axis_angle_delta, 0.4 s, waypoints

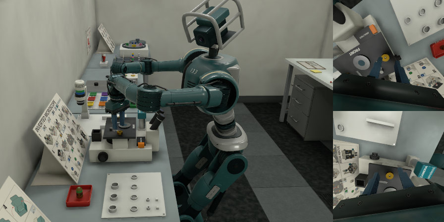R 462 -115 195, 1 0 -100, -92 -40 -1, 51. L 457 89 199, -1 -1 -100, 66 75 -1, 34. Base. Camera 367 1456 847, -8 -92 -39, -100 8 3

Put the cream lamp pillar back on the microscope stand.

right position: 3.7 -8.7 0.1; rotation: -0.07 -0.22 0.97 16.7; gripper: 5.2
left position: 1.8 2.4 1.5; rotation: -0.03 0.03 1.00 41.6; gripper: 6.0
base: 0.0 0.0 0.0
